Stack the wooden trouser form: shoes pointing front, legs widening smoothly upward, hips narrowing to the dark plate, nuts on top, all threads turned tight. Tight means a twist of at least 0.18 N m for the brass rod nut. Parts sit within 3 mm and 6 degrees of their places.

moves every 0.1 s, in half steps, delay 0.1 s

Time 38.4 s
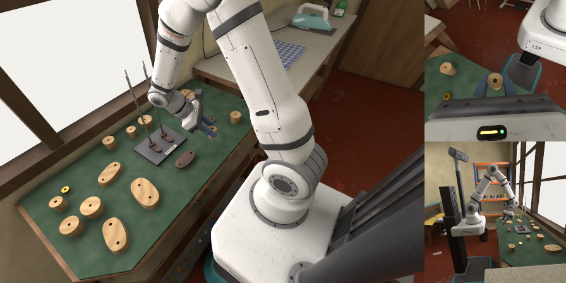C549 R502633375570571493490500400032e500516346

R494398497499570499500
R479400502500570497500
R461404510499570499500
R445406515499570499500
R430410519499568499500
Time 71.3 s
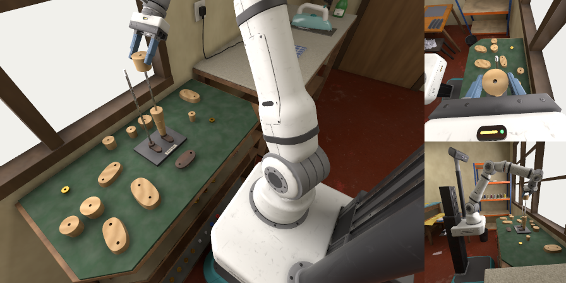C549 R443581395465571438413501550053e514515357

R500608500
R500608500
R500608500
R500602500
R500584500
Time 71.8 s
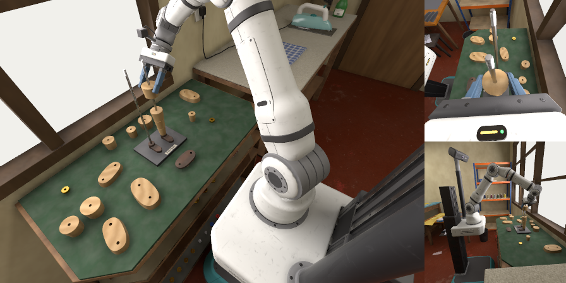C549 R443607395465571438413501550053e509521363

R500564500
R500538500
R501518501500500500515
R501504501
hold
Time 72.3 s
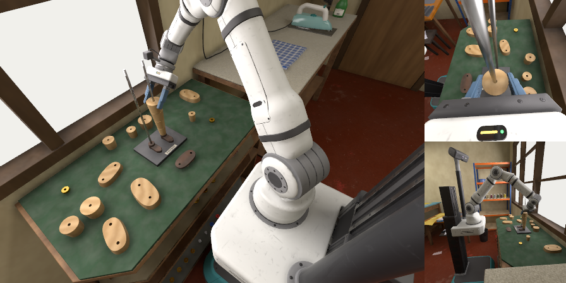C549 R443622395465571438413501550055e506526368

hold
hold
hold
R515486525
R527478553
R527490577
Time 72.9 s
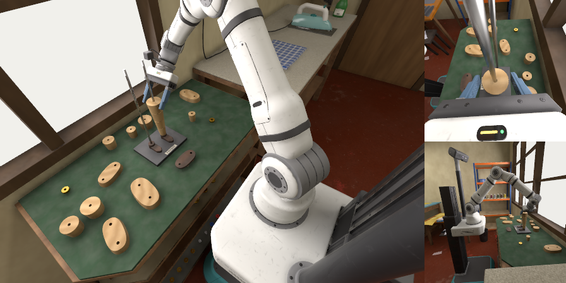C549 R443621396465571438413501550068e506526369

R507518580499498501508
R480550569
R458572554500502500500
R442582539500506500500
R433582531500508500500
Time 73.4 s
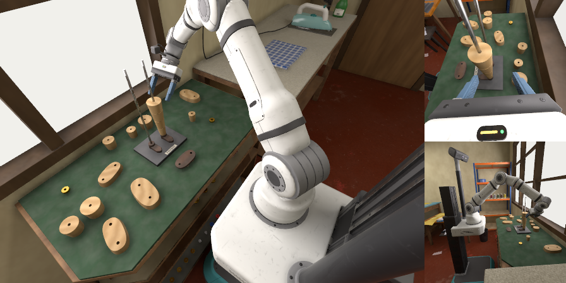C549 R443627414465570438413501550076e504539381

R429580526500510500500
R429576524503512500500
R437568520503512500500
R448554514501510501500
R471530508
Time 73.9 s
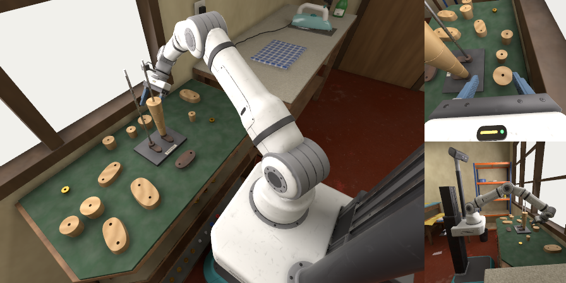C549 R426647421461571441417501556076e494558388

R489510503
hold
hold
hold
R490524488
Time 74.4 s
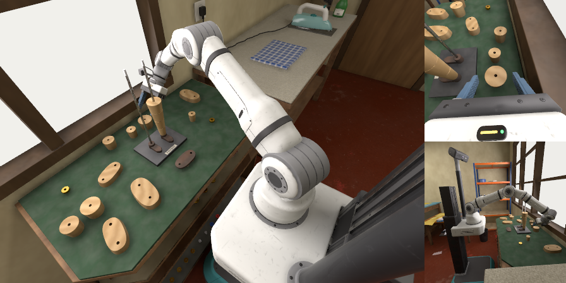C549 R423651422459570442419501558076e492563389

R482550475
R479564470
R484554476500500500477
R491532486
R494516492
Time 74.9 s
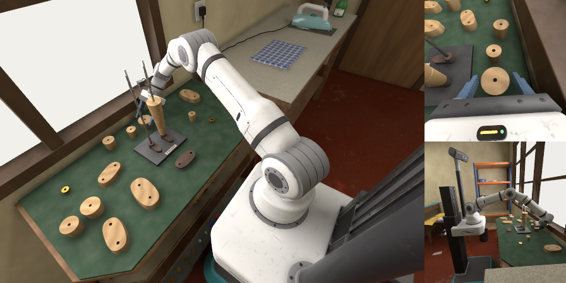C549 R419662417459570442419501558073e488567388

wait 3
R500500500500500500492
hold
hold
R501466499
R501430496
R504396493
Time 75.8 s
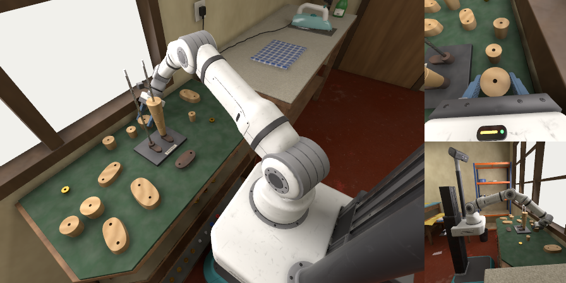C549 R418662416459570442419501558061e488567388

R505388486
R507382484
R508380480
R509380478500498500500
R509380478
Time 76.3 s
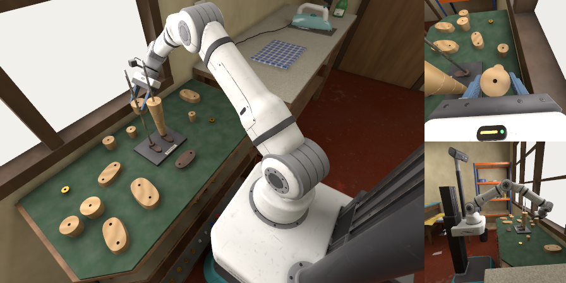C549 R419634413459571442419500559061e493548381

R509380478
R509380478
R509380478
R509380478
R512380478500498500500
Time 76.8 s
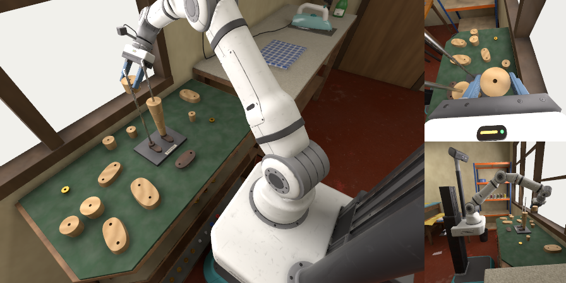C549 R422604407459571442419500558061e499533371

R518382475
R530386474
R543392472
R564412467
R577436465499502499500
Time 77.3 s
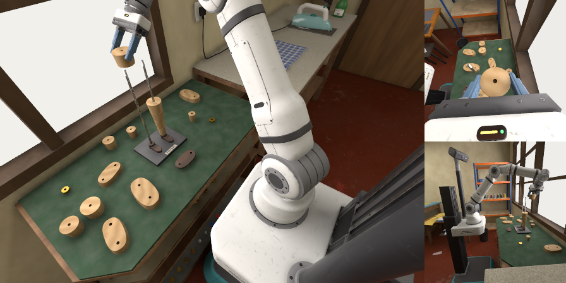C549 R427575401460571442418500557061e507521362

R573472469
R555500480500502500500
R528514491
hold
hold
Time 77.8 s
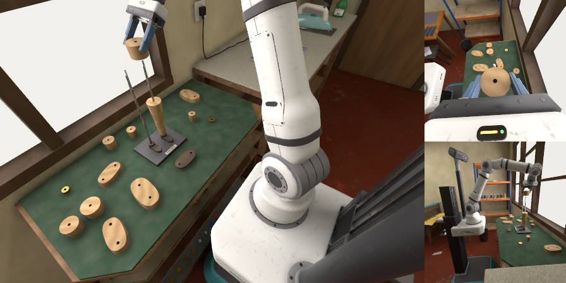C549 R442569395459571443419500559061e517512352

hold
hold
R501508501
R501520501
R501530501
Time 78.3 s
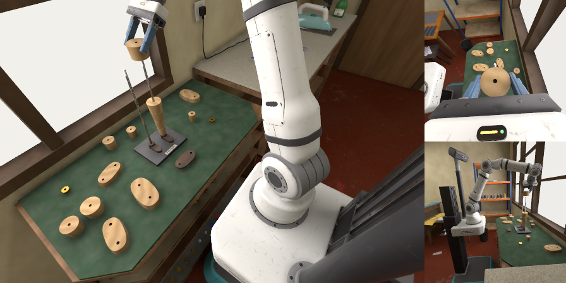C549 R442569395459571443419500559061e517512352

R500536500
R500552500
R500572500
R500590500
R500602500
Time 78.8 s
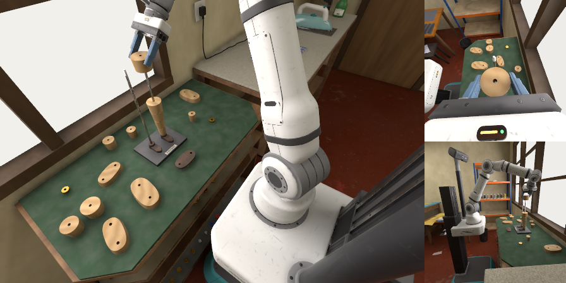C549 R442581395459571442419500559061e516513354

R501606501
R501602501
R500586500
R501564499
R500538500
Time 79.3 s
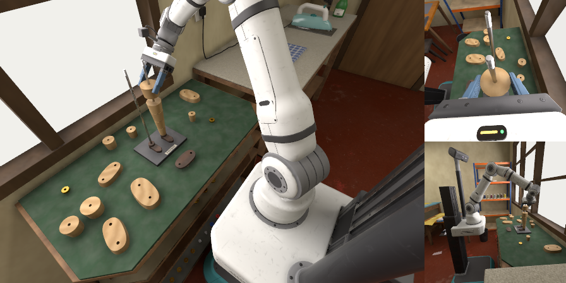C549 R442606395459570442419500559061e512519361

R500518500500500500515
hold
R500500500
hold
hold
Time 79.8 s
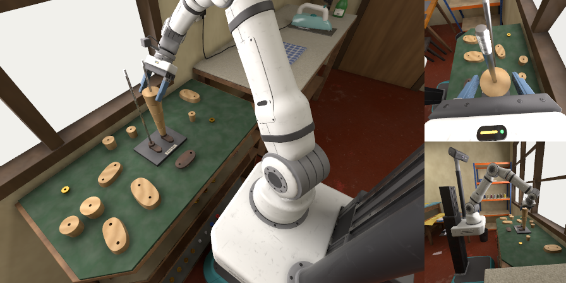C549 R442611395459571442419501558076e510520363

hold
R519486523
R537478548500498500500
R552486568500490500500
R553512569500480500471
R550546563500468500500
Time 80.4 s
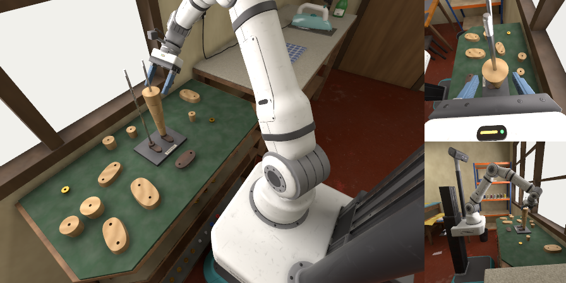C549 R448608403460571442418500557076e513522367

R547572555500458500500
R544586549499454499500
R540588548499452499500
R541588547500454500500
R543588548501454501500
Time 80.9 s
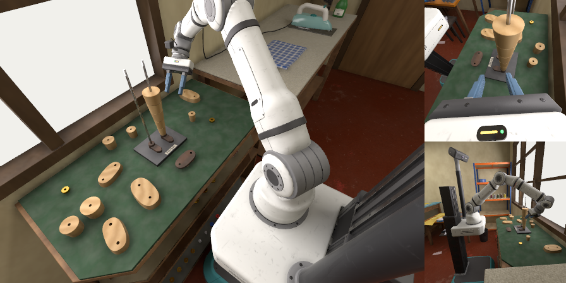C549 R460625417482570431403501526047e508540384

R543588548501454499500
R541586547501454499500
R535576541501460499500
R529560533500468500500
R518534519500482500500
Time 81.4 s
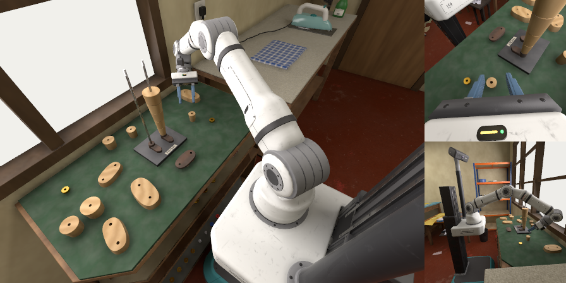C549 R470646429510570429401500487047e502564396

hold
hold
hold
hold
R502526486
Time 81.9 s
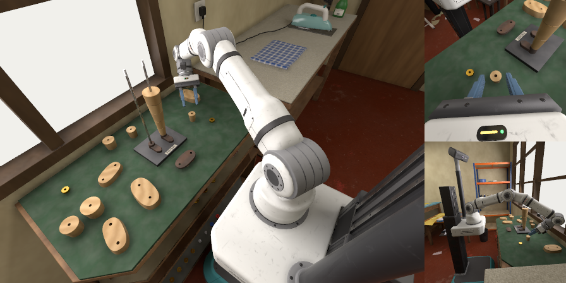C549 R473650431515570430402500479047e501569397

R505550472
R506562464
R506552470501498501477
R505534480
R503516491
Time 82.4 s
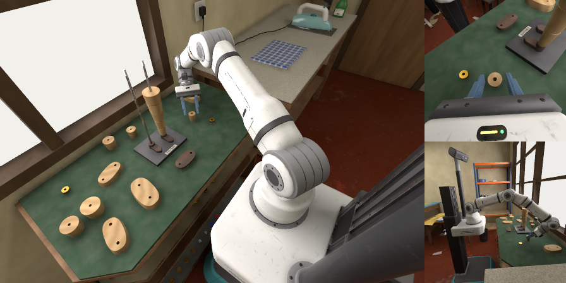C549 R474661426515570430402500479046e500569397

hold
hold
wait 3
R501468499500498500500
R503432497500494500500
R507398493501478499500
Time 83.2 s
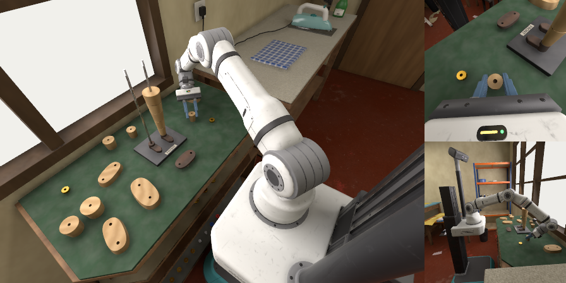C549 R474661424516570430402500478032e500568396

R512388487500460500500
R516382485499444499500
R521380481499434499500
R522382479500430497500
R518382478500430500500
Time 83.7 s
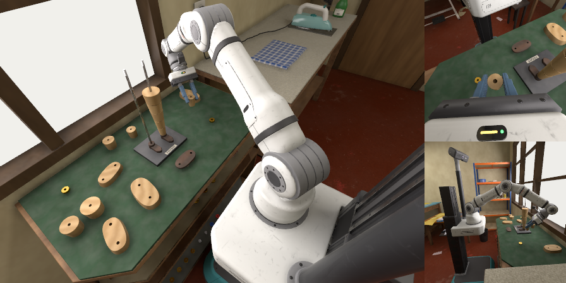C549 R477634422539570440416500445032e498550386

R512384476500430500500
R506384473499430499500
R499386469500430497500
R492388465501430499500
R483392460500430500500
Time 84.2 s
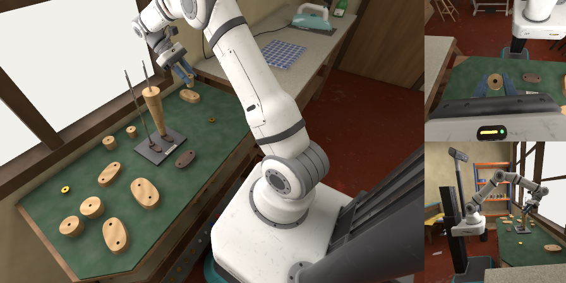C549 R479605415566570473463500407032e497529366

R473398456500432500500
R460406452499434499500
R446414449500436500500
R432422447500442500500
R420432447500448500500
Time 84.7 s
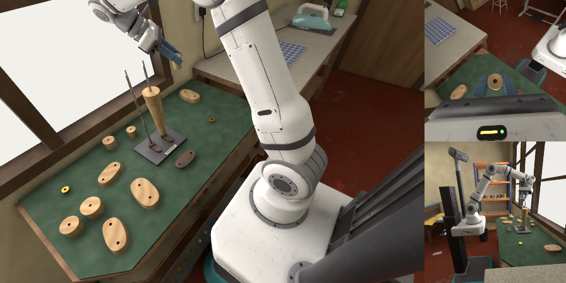C549 R471580404570570514521500402032e503514343

R409444448500454500500
R402456449500458500500
R399468452500464500500
R402480458500470500500
R421500467500476500500
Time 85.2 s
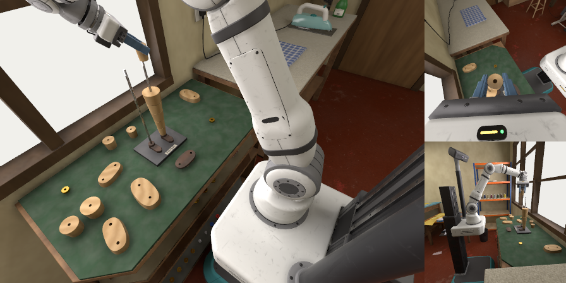C549 R449567391559570540557500418032e499512331

R445516476500484500500
R474516487500492500500
R490508496
hold
hold
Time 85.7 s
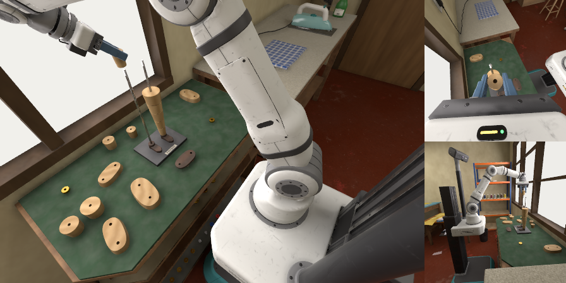C549 R436568386553570547567499426032e493515329

hold
R503510500
R503522500
R501532501
R499542501
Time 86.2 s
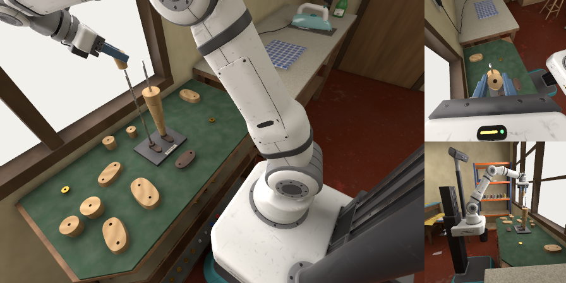C549 R437570386553570547567499425032e493515329

R500566500
R500590500
R500608500
R500618500
R500622500
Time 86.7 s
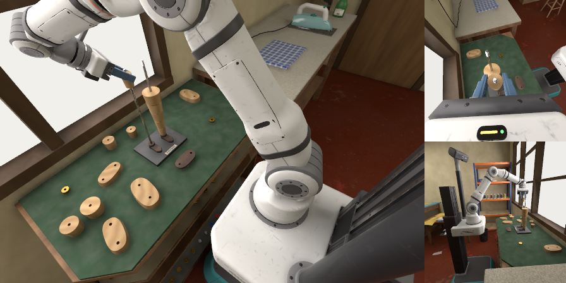C549 R437588386554570547567499425032e489518330

R500620500
R500620500
R500620500
R500620500
R500620500
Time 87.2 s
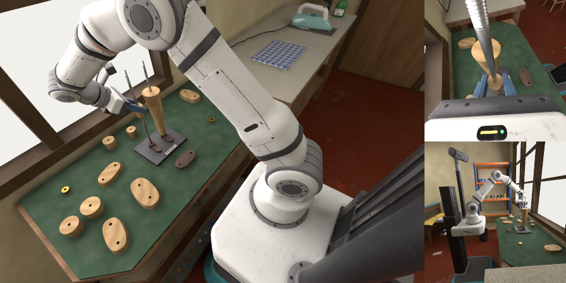C549 R437619386554570547567499425032e479527334

R500620500
R499616499
R499596499
R500574500
R500542500
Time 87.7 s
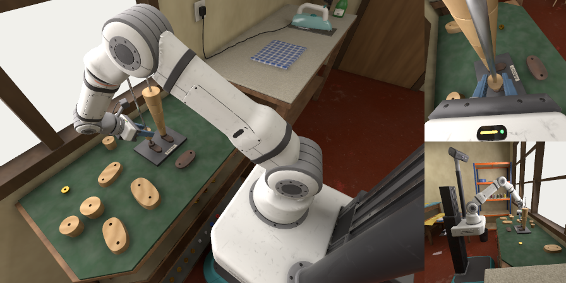C549 R437648386554570547567499425032e468540337

R500520500500500500515
R500504500
hold
R500500500
hold
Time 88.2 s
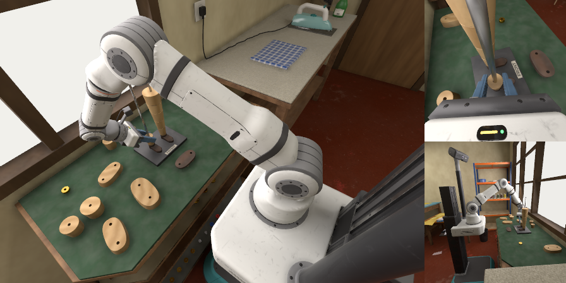C549 R437654386554570547567499426032e465544338

hold
hold
hold
hold
hold
R477484478
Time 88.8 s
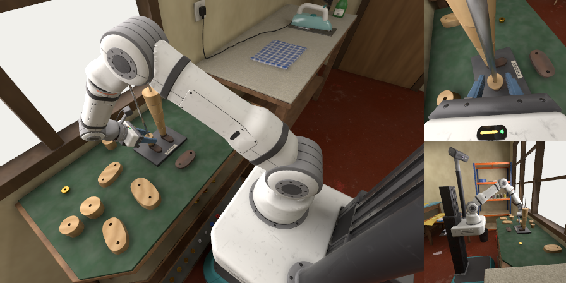C549 R437654386554570547567499426047e465544338

R449472463500496500508
R421470479500480500500
R413480514500464500500
R410494555499450501500
R416504578499442501500
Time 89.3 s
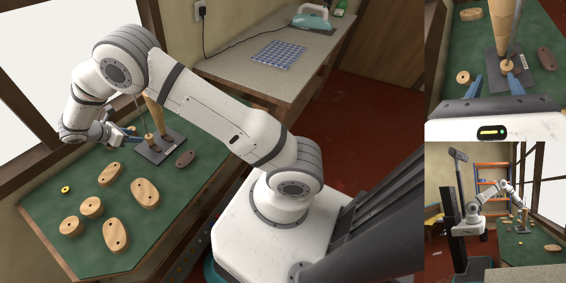C549 R421649385545570555578499437055e463546334

R430508580501446501500
R446508567501454501500
R467504538501472501500
R488502516
hold
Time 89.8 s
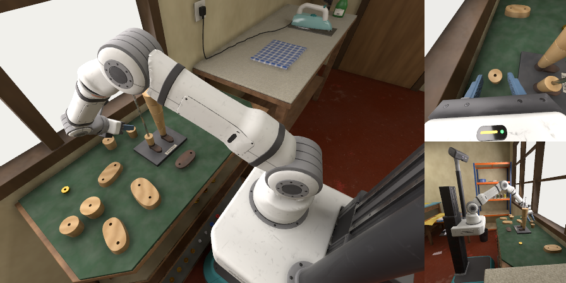C549 R407650400523570567595499469055e462549338

hold
hold
R506524514
R509550528
R512564534
R508554529500500500477
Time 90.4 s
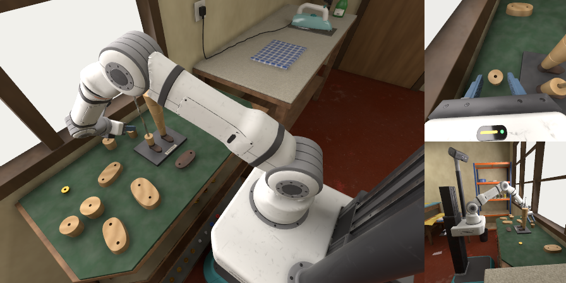C549 R408655402522570567595499469055e461552340

R506532517
R503516508
hold
hold
hold
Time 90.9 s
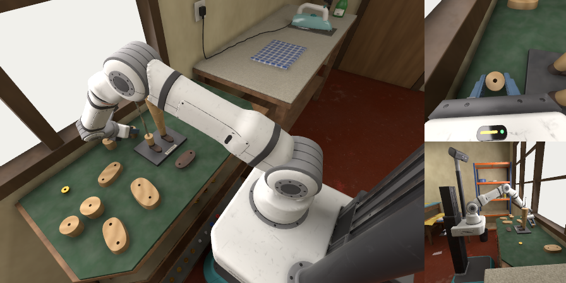C549 R410663406522570568595499469039e459557343

R501500501500500500492
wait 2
R500466500
R501432499
R504400496
R511394491500502500500
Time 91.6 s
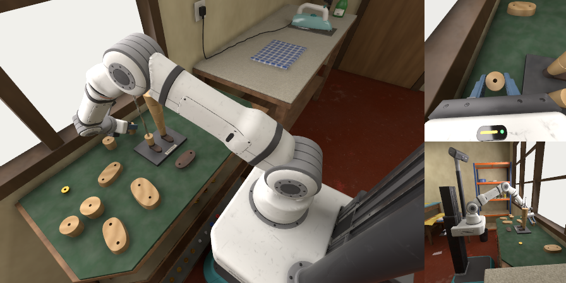C549 R410654406522570568595500469039e461553342

R514386488499504499500
R515384487
R518384487500504500500
R518384487
R516384485500504500500
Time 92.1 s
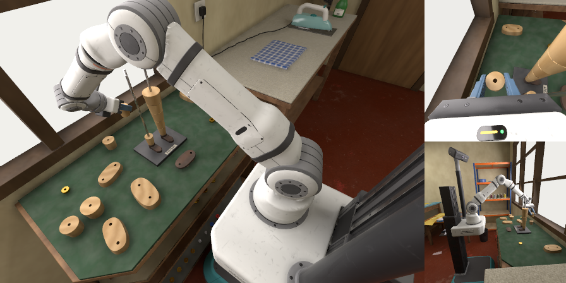C549 R413626403524571567594499467039e472536338

R515384487
R515384487501504499500
R516384485
R522386482
R528388479500502500500
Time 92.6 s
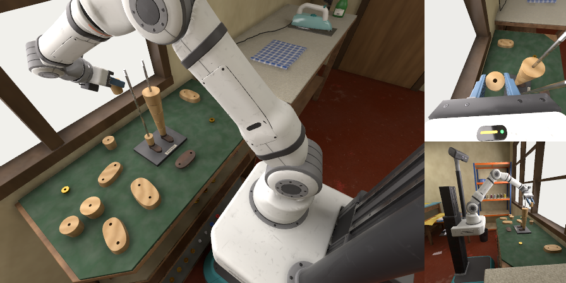C549 R417597400526570566594499465039e483523333

R535390478
R540396472500500500500
R554408463500496500500
R564422458500494500500
R558456461500494500500
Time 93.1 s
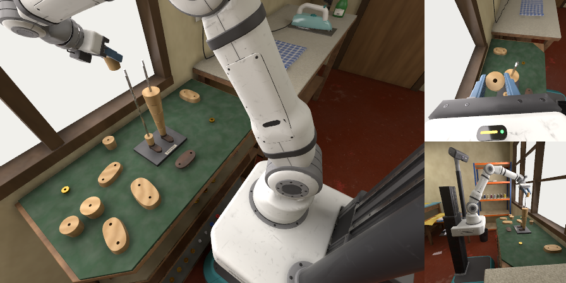C549 R428572392524570567594500466039e498512327

R544488470499496499500
R522506485
hold
R500500500500500500500
R500500500
hold
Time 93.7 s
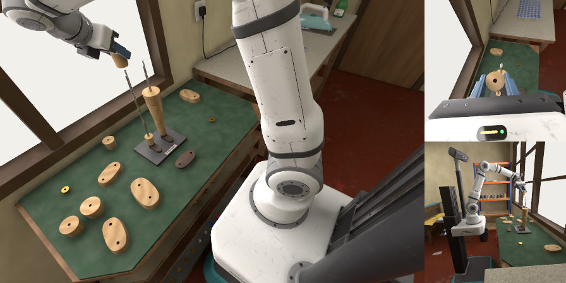C549 R435569387523571567595499468039e509506322

hold
R500506500
R500510500
R500512500
R499510499
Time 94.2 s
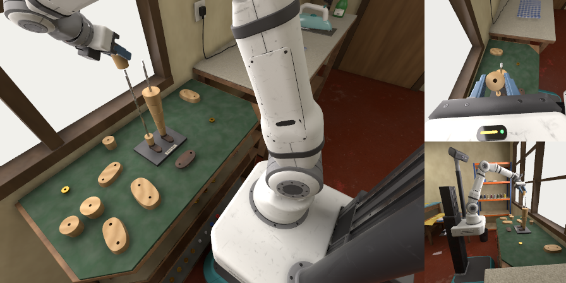C549 R435570387523571567595499468039e509506322

R499510499
R500510500
R500510500
R501508499
hold
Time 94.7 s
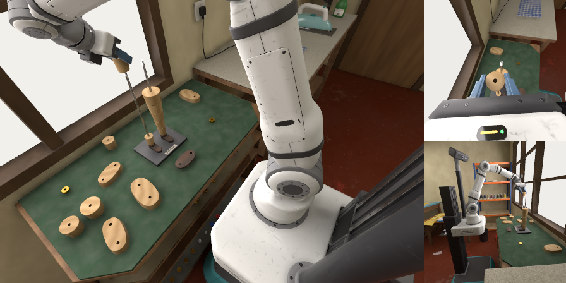C549 R435572387523571567595499469039e508506322

hold
hold
R500520500
R500542500
R500556500
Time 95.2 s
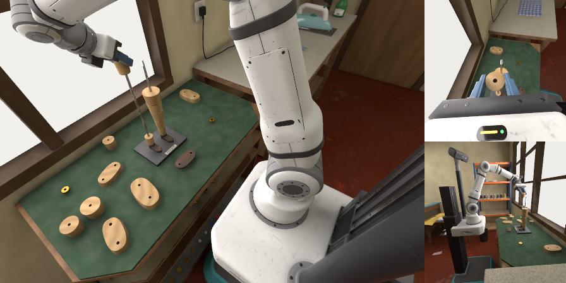C549 R435575387523571567595499469039e508507322

R500558500
R500560500
R500566500
R500582500
R500602500
